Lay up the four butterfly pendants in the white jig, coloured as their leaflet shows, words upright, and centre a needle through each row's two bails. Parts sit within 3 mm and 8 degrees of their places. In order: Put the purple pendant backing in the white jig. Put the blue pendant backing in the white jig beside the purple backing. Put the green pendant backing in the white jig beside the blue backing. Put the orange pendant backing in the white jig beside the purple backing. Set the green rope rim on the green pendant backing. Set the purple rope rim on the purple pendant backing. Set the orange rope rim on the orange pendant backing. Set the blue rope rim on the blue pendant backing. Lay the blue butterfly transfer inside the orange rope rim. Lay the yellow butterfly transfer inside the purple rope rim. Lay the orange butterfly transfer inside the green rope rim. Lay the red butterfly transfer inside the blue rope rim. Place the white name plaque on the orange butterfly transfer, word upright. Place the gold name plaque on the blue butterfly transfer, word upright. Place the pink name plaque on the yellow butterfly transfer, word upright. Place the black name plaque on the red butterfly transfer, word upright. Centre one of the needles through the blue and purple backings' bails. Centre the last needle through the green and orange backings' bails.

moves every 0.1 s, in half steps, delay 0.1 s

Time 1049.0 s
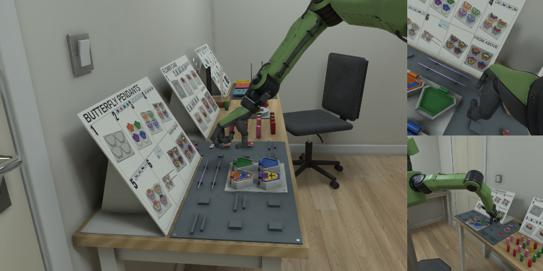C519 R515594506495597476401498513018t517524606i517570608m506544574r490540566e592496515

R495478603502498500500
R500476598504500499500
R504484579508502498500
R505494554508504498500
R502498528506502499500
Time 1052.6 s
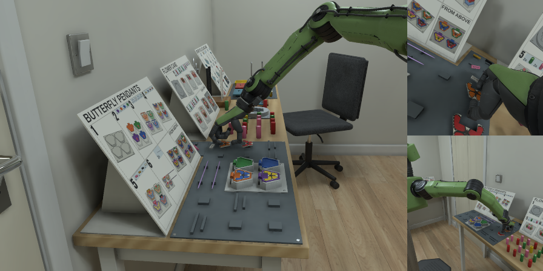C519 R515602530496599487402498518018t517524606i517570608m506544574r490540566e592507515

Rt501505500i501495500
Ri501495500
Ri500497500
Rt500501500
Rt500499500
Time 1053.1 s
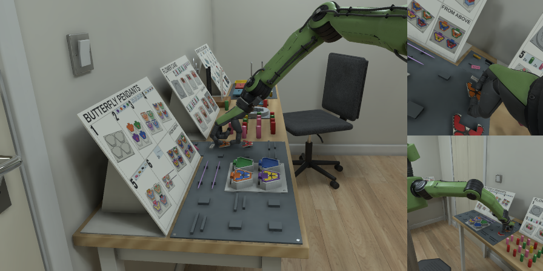C519 R515602530496599487402498518010t518529606i518565608m506544574r490540566e592507515

Rt500499499i501497499r500500499
Rt500501499i501496498m500500498r500500497
Rt500503499i501495498m500500497
Rt500504499m500500497r500500497
Rt500505498i500495498m500500497r500500497
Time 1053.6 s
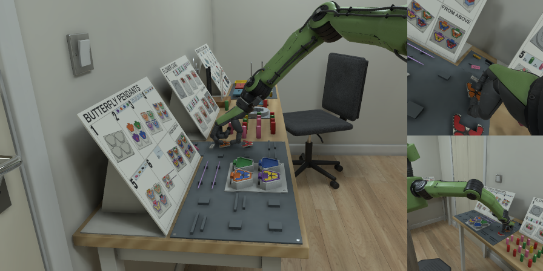C519 R515602530496599487402498518010t518528607i518563607m506544571r490541563e592507515

Ri501494498m500500497
R500500500t500504498m500500497r500500497
R500498500t500503498i501495498m500500497
R500490500m500500497r500501497e500490500
R500474500i500496498m500500497e500474500
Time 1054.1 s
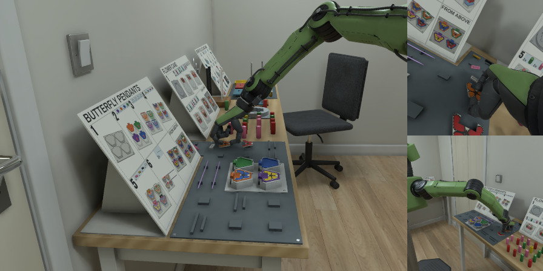C519 R515602531496599487402498518010t518529607i518564608m506544566r490541559e592506515

R502458498t499502499i500496499m500500499r500501499e500462500
R502454498r500501501e500456500
R502462498i501497499m500500502r500500501e500462500
R502478500t500501499r500500502e500480500
R500494500t500500499m500500502e500494500
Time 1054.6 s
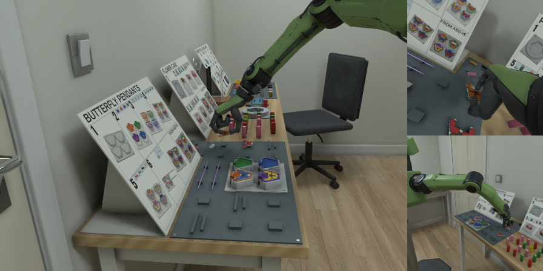C519 R515592530496599487402498518010t517529607i518564608m506544566r490542559e592496515

Ri500498499m500500502r500499502
Rm500500503r500499502
Rt500501499i500498499
Rt500502499i500497499m500500501
R499502486498500502500m500500499r500500499
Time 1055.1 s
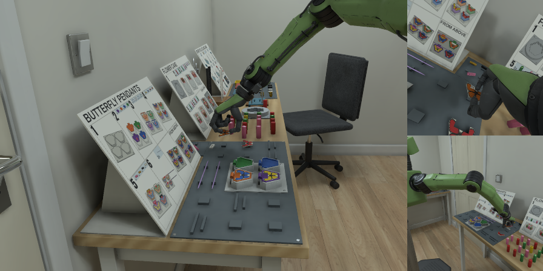C519 R515592530496599487402498518010t517528606i518564608m506544570r490541561e592496515

R499504465495498505500i501496499m500500498
R502512440495500507500r500501499
R503516418500502508500
R508516402502504510500t500501499i500497498m500500501
R513508397502506510500r500500501
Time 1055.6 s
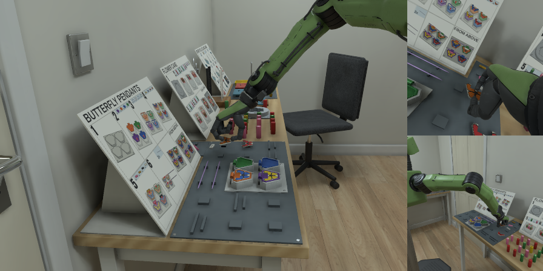C519 R516595513489598486402492519010t518529607i518564609m506544568r490542560e596498517

R519502398502506508500t500500499m500500502r500499502
R524496399501506506500i500498499m500500502
R529492404i500497499
R534490409498502498500t500502499i501496499
R532496428496500493500t500503499m500500498r500500499
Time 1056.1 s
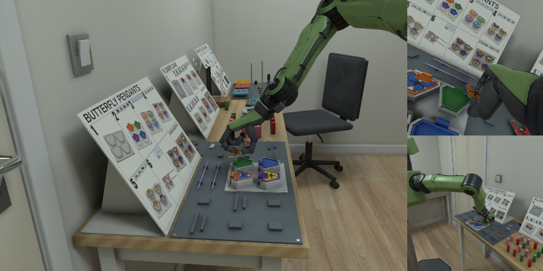C519 R522594487485598487403488523010t518528606i518563608m506544570r490541562e597498517

R523506452494498489500i501496498m500500497r500501498
R511508475494498491500t499502499
R502504491
Rt499501499i500497499m500500501
R500500500r500499501
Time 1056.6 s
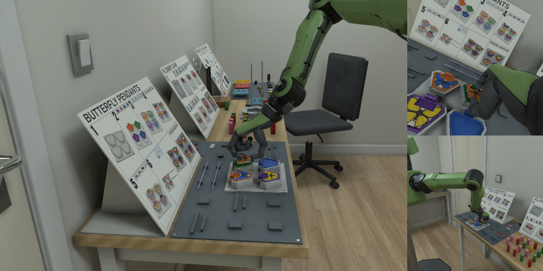C519 R526595480490598484403494523010t518529607i518563608m506544568r490542560e591494515

Ri500498499m500500502r500499502
Rt500500499m500500502
Rm500500502r500500502
Rm500500502
Rt500502499i501497499m500500501
Ri501496498m500500499r500500499
R500502500498498498500t500503499m500500497r500500498
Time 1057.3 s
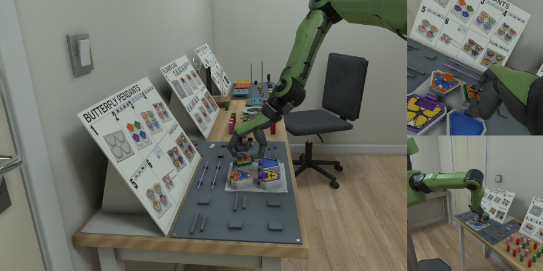C519 R526595480491598484403494523010t518528606i518564608m506544571r490541563e591494515

R498506498493496497500r500500497
R498508500491496496500t499502499
R498506500491496494500i500497499
R500504500492498493500t499501499
R500504500497500495500m500500501r500500501
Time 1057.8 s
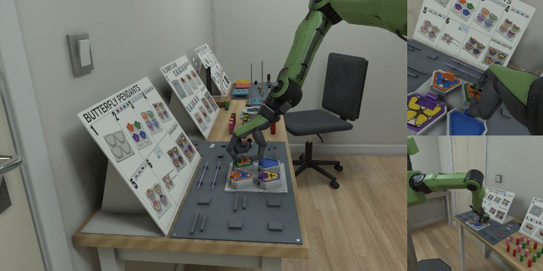C519 R526597480495597477402499520010t517529607i518564608m507544568r490541560e590494514

R500504500r500500502
Rm500500502
hold
Rt500500499r500500501
Rm500500501
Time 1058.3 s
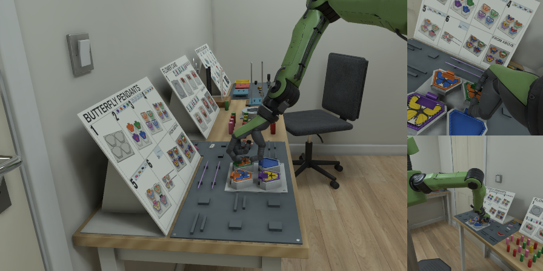C519 R526597480497597477402501520010t517528607i518563608m507544570r490541562e589493514

Ri500499500
Rt500501500i500501500m500500499r500500499
Rt500499500i500502500m500500499
Rt500497501i500503500
Rt500498500i500504500m500500501r500500501
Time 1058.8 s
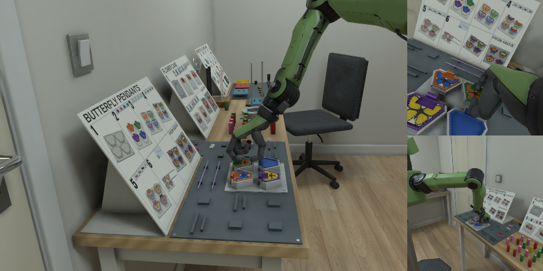C519 R526597480497597477402501520011t517528606i518565608m507544570r490541562e589493514

Rt500499500m500500503r500500503
Rm500500504
Rr500500503
hold
hold
R500496500
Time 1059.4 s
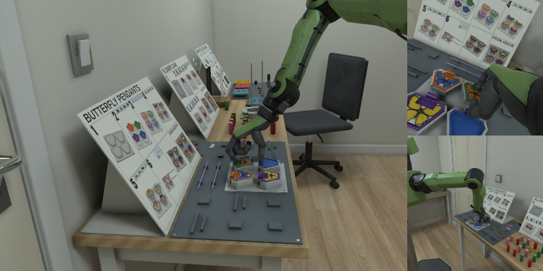C519 R526597480497597477402501520015t517526607i518568608m507544574r490541566e589493514

R500482500e498482498
R500466498i500499499m500500501e498464498
R500456498e500458500
R502458500e500458500
R500472502e500470500
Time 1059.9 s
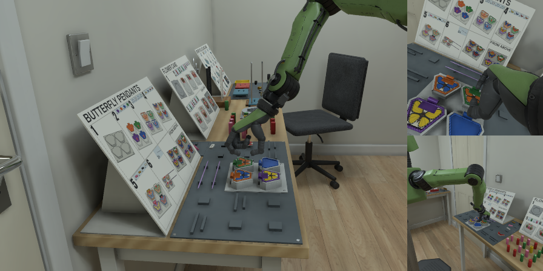C519 R525590480496597477402501520014t517526607i518567608m507544574r490541566e588485514

R500490502e500488500
hold
R500500498
hold
hold
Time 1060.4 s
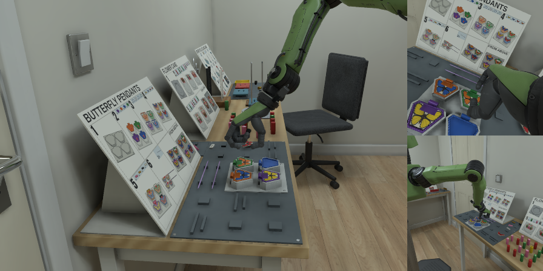C519 R526588480496597477402501520014t517526607i518567607m507544575r490541566e589484514

R498506519t499498500i499503500
R496512542502500502500
R497520566504500501500t500498500
R499524582506502499500
R505526591
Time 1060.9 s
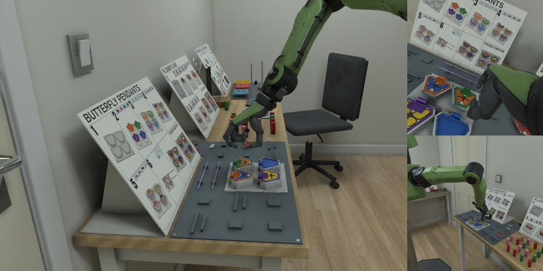C519 R525591490496598479402500520018t517524607i517570608m507544575r490541566e593488516

R509526594506502499500
R517524592506502499500
R523522591505502497500
R527520588505502497500
R527518580506502499500
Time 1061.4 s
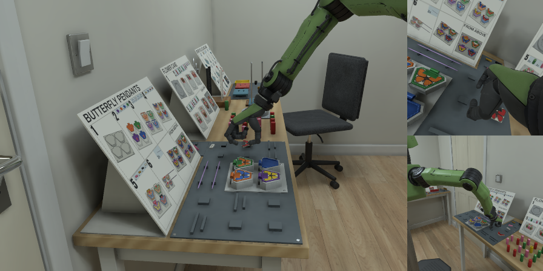C519 R529597516498599483402501522018t517524607i517570608m507544575r490541566e601494519

R525512562506500499500
R519508543
R510504520
R503502505
hold
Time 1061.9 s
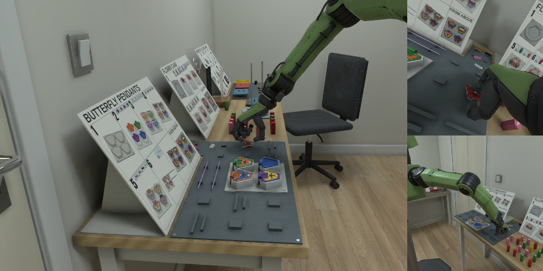C519 R534600528498599486402501522018t517524607i517570608m507544575r490541566e605497519

hold
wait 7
R500502500
R500510500e498508498
R500516500e498514498
R500514500e498512498
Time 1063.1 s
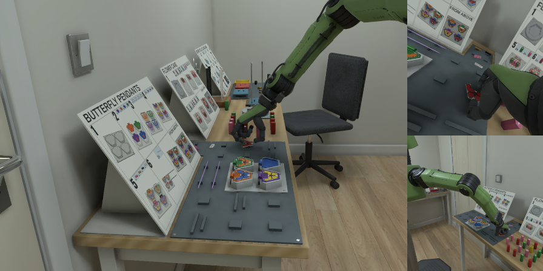C519 R534602528498599486402502522018t517524607i517570608m507544575r490541566e605499519

hold
hold
R500498498
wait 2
Rt501505500i501495500
hold
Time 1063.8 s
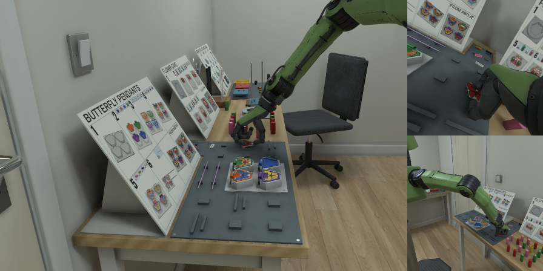C519 R534603528498599486402501522018t517524607i517570608m507544575r490541566e605500519

Ri500495500
Rt500502500i500497500
hold
Rt499498499
Rt500500499i501497499m500500498r500500499
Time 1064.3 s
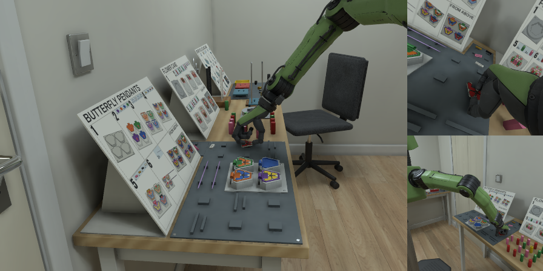C519 R534603528498599486402501522011t518528607i518565608m507544575r490541566e605500519

Rm500500497r500500497
Rt500503499i500496498m500500497
Rt500504499i500496499m500500497r500500497
Rm500500497r500500497
Ri501495499m500500497
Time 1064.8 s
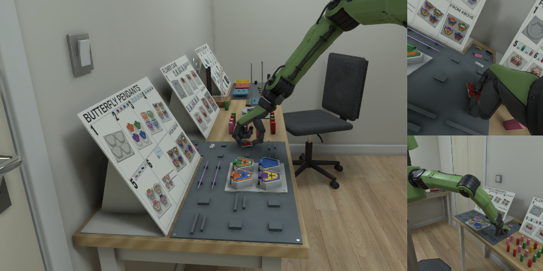C519 R534602528498599486402501522010t518529606i518563608m507544570r490541562e605500519

Rt500504498m500500497r500500497
R500496500t500503498m500500497
R500484500t500502499i501496499m500500497r500501498e498482500
R500470500t500501499i500497499e498468500
R502466500m500500501r500501500e498464500
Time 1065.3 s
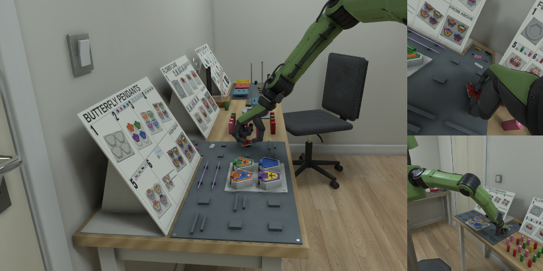C519 R534599528498599486402502522009t518529607i518563608m507544565r490542558e604496519

R502474498t500500499i500498499m500500502r500500502e500474500
Rm500500503r500499503
R500500500m500500503r500499503
Rm500500503r500499502
hold
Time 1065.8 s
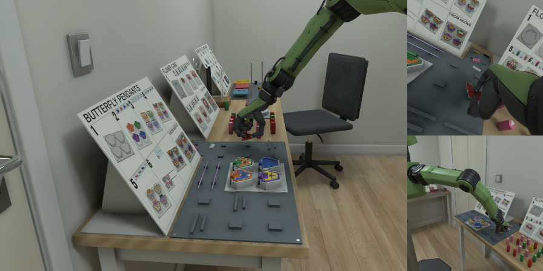C519 R534596528498599486402501522010t518528606i518563608m507544569r490541562e605493519

Rt500501499i501497499m499500500
R498500492m500500499r500501499
R498504472500502500500i500497499
R499508447m500500499
R502508422502502502500
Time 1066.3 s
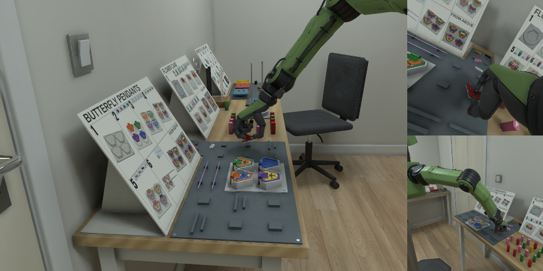C519 R534597522498599486403501523010t518528606i518563608m506544569r490541561e604493519

R505504405503502504500
R509498398501504504500
R514492399
R518486400498502502500
R523482403
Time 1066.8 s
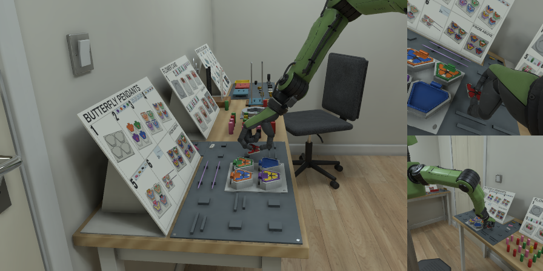C519 R537596496495599487403499525010t518528606i518563608m506544569r490541561e606493519

R528480408496500501500
R528480421494498501500
R524484440492498500500
R517492462492498500500
R507498482
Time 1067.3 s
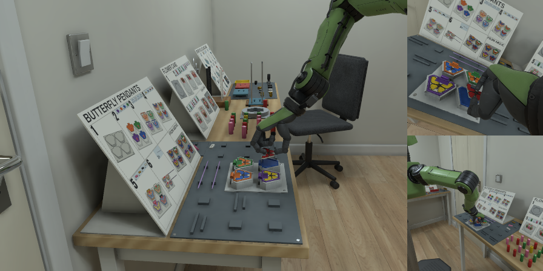C519 R543592477495598482403499525010t518528606i518563608m506544569r490541561e608495520

hold
hold
hold
R500504498
R500512498e498512500
